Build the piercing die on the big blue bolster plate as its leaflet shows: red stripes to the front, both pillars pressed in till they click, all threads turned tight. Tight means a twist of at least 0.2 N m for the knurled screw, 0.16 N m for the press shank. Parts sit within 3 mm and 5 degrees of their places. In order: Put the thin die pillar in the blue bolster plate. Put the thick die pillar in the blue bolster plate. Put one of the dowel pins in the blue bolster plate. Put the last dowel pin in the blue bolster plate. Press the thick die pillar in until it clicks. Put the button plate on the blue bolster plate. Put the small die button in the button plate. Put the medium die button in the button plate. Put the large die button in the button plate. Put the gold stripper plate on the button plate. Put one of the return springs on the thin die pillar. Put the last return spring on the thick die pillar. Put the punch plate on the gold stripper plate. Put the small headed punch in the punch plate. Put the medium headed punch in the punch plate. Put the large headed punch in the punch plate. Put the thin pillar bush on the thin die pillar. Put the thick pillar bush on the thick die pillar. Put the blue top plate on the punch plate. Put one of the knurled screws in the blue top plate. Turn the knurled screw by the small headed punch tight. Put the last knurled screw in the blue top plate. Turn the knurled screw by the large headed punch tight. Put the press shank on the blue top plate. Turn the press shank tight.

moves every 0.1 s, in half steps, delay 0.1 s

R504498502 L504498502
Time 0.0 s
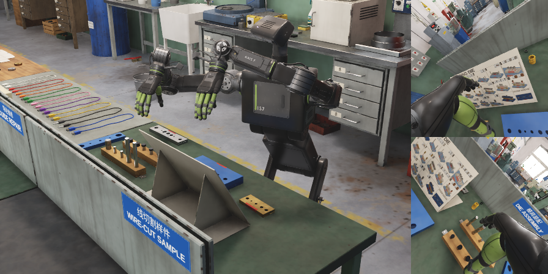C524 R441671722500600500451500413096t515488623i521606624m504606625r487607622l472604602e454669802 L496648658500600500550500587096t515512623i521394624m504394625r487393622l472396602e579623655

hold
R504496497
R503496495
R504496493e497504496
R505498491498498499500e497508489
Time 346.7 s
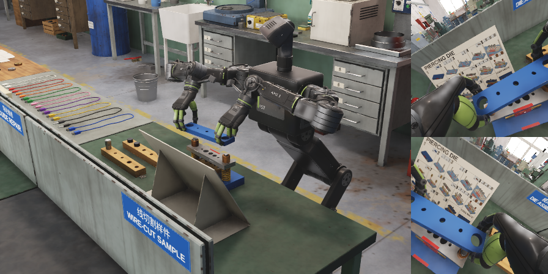C524 R479679696512599488430500429049t515513624i523578625m506578625r490542556l478542551e463650790 L514678661488598513573499568050t515486625i523421626m506421625r490458556l478458551e596644622

R511508507500510500500 L498508496500510500500i500521495r500499500
R513510509500512500500 L498510496500512502500
R513510511500512500500 L498508496500512502500
R513508511500510500500 L498506498498512500500
R509504509500508500500 L498502500498508500500
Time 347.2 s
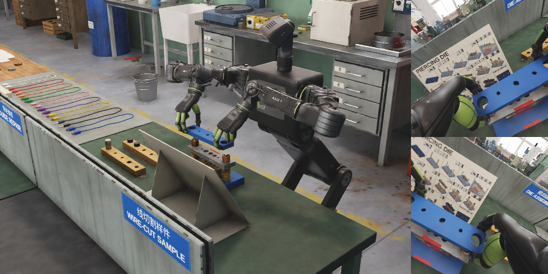C524 R482684698511598487423500436049t515513624i523578625m506578625r490542556l478542551e463651789 L512682660490598514580500561050t515486625i525421625m506421625r490457556l478458551e598648621

R506502505500504500500 L500500502500506502500
R504498502500502500500
hold
L504492502
hold
hold
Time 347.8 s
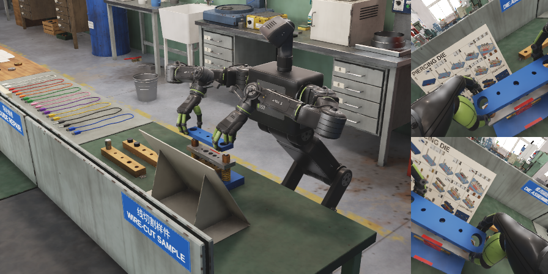C524 R482685698511598486422500438049t514513624i523578625m506578625r490542556l478542551e463652789 L512683660490598514581500559050t515486625i525421625m506421625r490457556l478458551e599648621

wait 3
R504494502 L504494502
R504498502 L506498503
R506500501 L506502503
R506500501502498502500 L508502503502500500500
R506500501 L508500503
R506500501 L508500503
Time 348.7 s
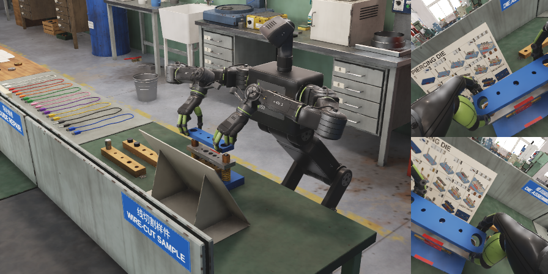C524 R483686698511599487422500438049t514513624i523578625m506578625r490542556l478542551e463652788 L513685660490598515581499559050t516486625i525421625m506422625r490457556l478458551e599649621

R504500500 L506502503500500502500
R504500500 L506502503
R504500502502498500500 L506502503502500500500
R504500502 L504500502
R502500502 L502502502
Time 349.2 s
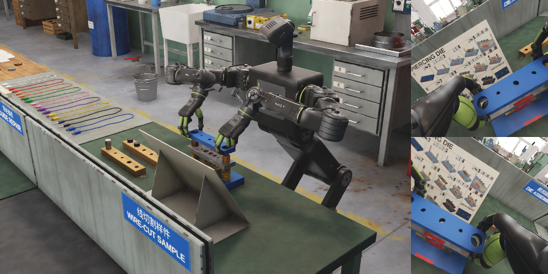C524 R484688698510599488423500437049t514513624i523578625m506578625r490542556l478542551e463653788 L514687660489598516580499560050t516486625i525421625m506422625r490457556l478458551e601651620

R502502502 L502502502
R502504502 L502502502
R502502502 L502502502
R502502502 L504502502
R502502502 L504502502
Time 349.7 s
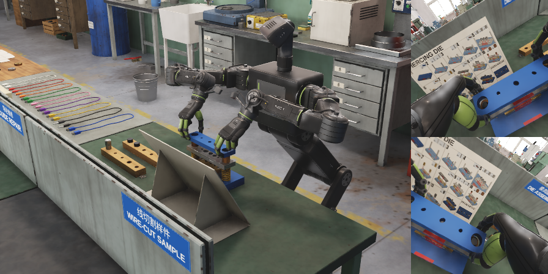C524 R484691698510599488423501437049t514513624i523578625m506578625r490542556l478542551e462655788 L514690660489598516580499560050t516486625i525421625m506422625r490457556l478458551e601652620

R502502502 L502504502
R502504502 L502504502
R502504502 L502502502
R502502502 L502502502
R502502502 L504502502
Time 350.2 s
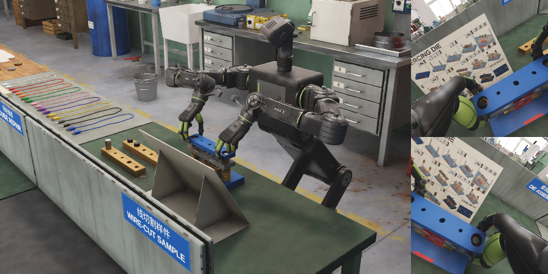C524 R484693698510599488423501437049t514513624i523578625m506578625r490542556l478542551e462656788 L514692660489598516580499560050t516486625i525421625m506422625r490457556l478458551e601654620

R502504502 L504504502
R502504502 L502504502
R502502502t505541488r500501499 L502502502
R502502502 L502502502
R502502500 L504502502
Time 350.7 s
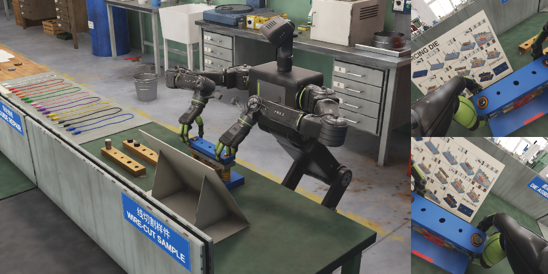C524 R484696698510599488423501437049t514513624i523578625m506578625r490542556l478542551e462658788 L514695660489598516580499560050t516486625i525421625m506422625r490457556l478458551e601655620

R502504500 L504502502
R502502502 L502502502
R502500502 L502500502
hold
L502498502
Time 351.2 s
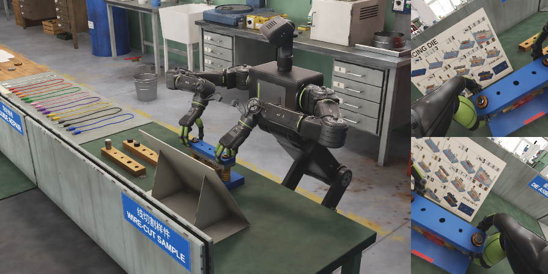C524 R484698698510599488423500437049t515513624i523577625m506578625r490543556l478542551e462659789 L514697660489598516580499560050t516486625i525421625m506422625r490457556l478458551e601656620

hold
R502494502 L502492502
hold
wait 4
R502498500t502524496i499488498m500488497 L502498502t500476495i499511498m499512497
Rt500502500i500499500m500499500 Lt500498500i500501500m500501500
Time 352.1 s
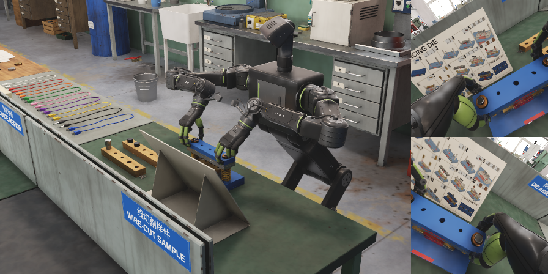C524 R484698698510599488423500437049t515513624i523578625m506578625r490543556l478542551e462659789 L514697660489598516580499560050t516486625i525421625m506422625r490457556l478458551e601656620

Rt500498500i500502500m500502500 Lt500502500i500498500m500498500
Rt500497500i500504500m500504500 L502498502t500504500i500496500m500496500
Rt501492499i500509500m500509500r500499502l500499501 Lt500509499i500492500m500492500r500501502l500501501
Rt501490499i500511500m500511500r500498504l501498503 Lt500510499i500489500m500489500r500500504l500502504
Rt500495500i500506500m500506500r500497504l501498506 Lt500505500i499495500m500495500r500501503l501503504
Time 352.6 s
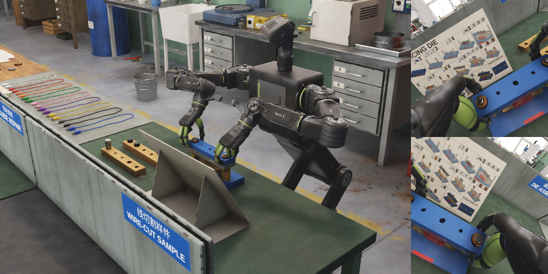C524 R484698698510599488423500437064t515506624i523585626m506585625r490542557l478541551e462659788 L514697660489598516580499560064t515493624i525414625m506414625r490458557l478459551e601656620

Rt500500501r500499505l501499503 Li499500500r500502506l501501505
Rt500503501m500499500l500500502 Lt500498500
Rr500500502l500500502 Lr500501505l500500503
Rr500500502 Lr500500502
R502498502r500500502 Lt500499500r500500502l500500502
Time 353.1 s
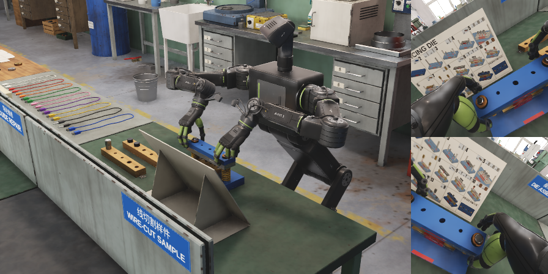C524 R484698698510599488423501437069t515505625i523589626m506589625r490540563l478540557e462659788 L514697660489598516580499559069t515495624i524412626m506411625r490460565l478461558e601656620

Rr500500502l500500502
R502498502r500500502 Ll501500501
Rr500500502
R502498502l501500501
Rl501499501
hold
R502498502
hold
R502496502t500494500i500506500m500507500
R502478502t500483498i500517499m500518500
R502456502
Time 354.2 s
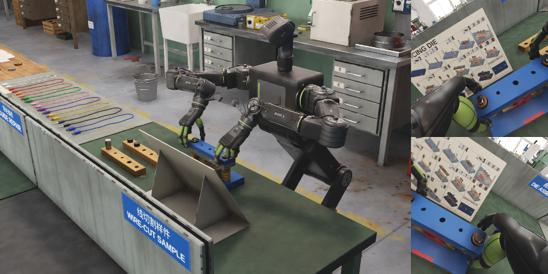C524 R484698698510599488423501437077t515501625i523593626m506593626r490540566l479539560e462658788 L514697660489598516580499560068t515495624i524412626m506411625r490460566l479461559e601656620

R502442500
R502442500
R502460502
R502484502
hold
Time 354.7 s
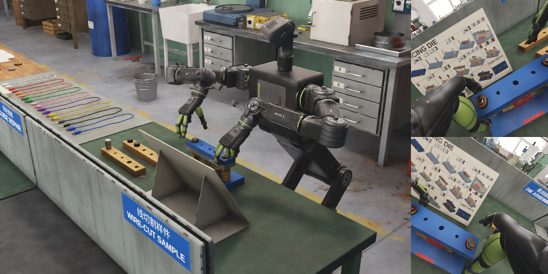C524 R484686698510599488423500437096t515488623i523604625m506606625r490540566l479539560e463653787 L514697660489598516580499560068t515495624i524412626m506411625r490460566l479461559e601656620

hold
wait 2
Ri499502499m500495500
Ri497502499m499475496
Ri494502499m499449478
Ri493502499m500447455
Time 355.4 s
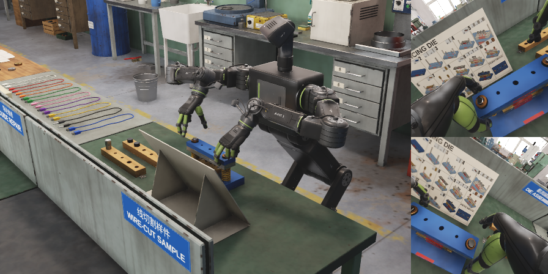C524 R484686698510599488423501437087t515488623i520604625m505576619r490540566l479539560e463653787 L514697660489598516580499560068t515495624i524412626m506411625r490460566l479461559e601656620

Rm501467460
Rm501490478
Rm501498493
Rm500499494
R500498502t500508501i500496501 L502496502
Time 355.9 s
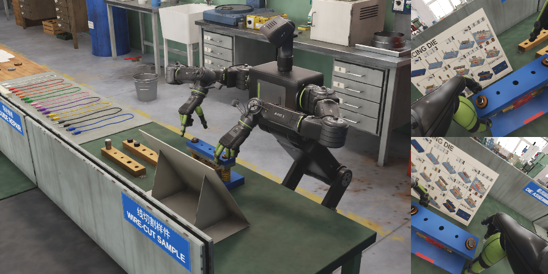C524 R484686698510599488423501437072t515488623i515605624m506544579r490540566l479539560e463653787 L514697660489598516580499560068t515495624i524412626m506411625r490460566l479461559e601656620

R485504513500496502500t500517502i500489502 L502478502
R466512525502492502500t500516501i500485501m500500499 L504456498
R446518539502488502500t500513500i500487500 L516444481498500500500
R433524550504484502500t500511500i500490500 L534444461496498498500
R426528555504484504500t500513500i500488500 L550456442494498495500
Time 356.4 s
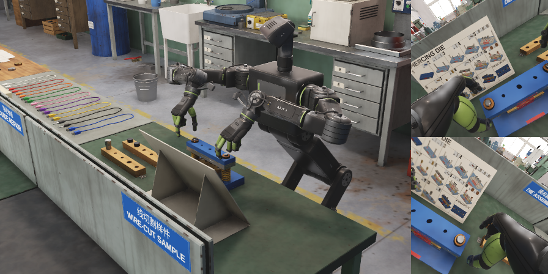C524 R474689705510599490427500431043t515507624i515588625m506543575r490540566l479539560e463656796 L516688657489598515580500560068t515495624i524412626m506411625r490460566l479461559e603653620

R425526553502484504500t500506500i500489500e520512582 L559470431494498495500
R423526553504482504500t500503500i500495500e522504570 L561480425494498495500
R423528555504482504500t500502500i500497500 L561482423494500495500
R423528555502482504500i500498500 L561486423494500495500
R423528555501482506500t500501500i500497500 L561488425494498495500
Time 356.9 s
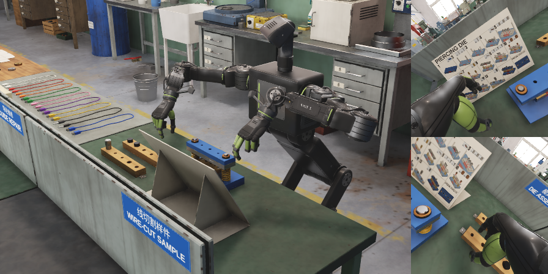C524 R451698721507600495441500419028t515517625i515576626m506543574r490540566l479539560e470660820 L534681635494599509579500561068t515495624i524412626m506411625r490460566l479461559e628653622

R423528555503482506500t501509499i501489499m500500498r500500498l500501498 L563488426492498495500
R425528553503482506500t500501500i500499500m500501500r501500500l500500499 L563488426492498495500
R425526553501482506500i500502500r500500501 L561488423494498495500
R425526553501482506500m500500501r500500501l500500501 L561486425494498495500
R431524550501484506500 L556488435494500495500
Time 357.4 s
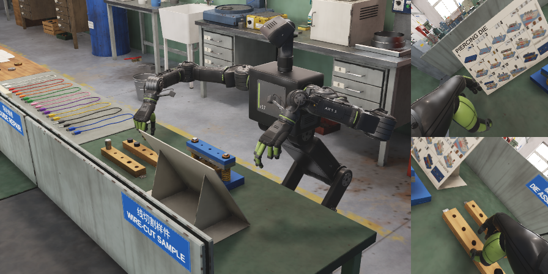C524 R431706735503600498454500411025t515519624i515574625m506544574r490540566l479539559e473662825 L549678615497600504578500562068t515495624i524412626m506411625r490460566l479461559e641655626

R444520543502488504500 L547490446494500495500
R459514530502490504500 L534492459
R474508520 L523494474496498498500
R487504511 L513496487
R496500504500498500500
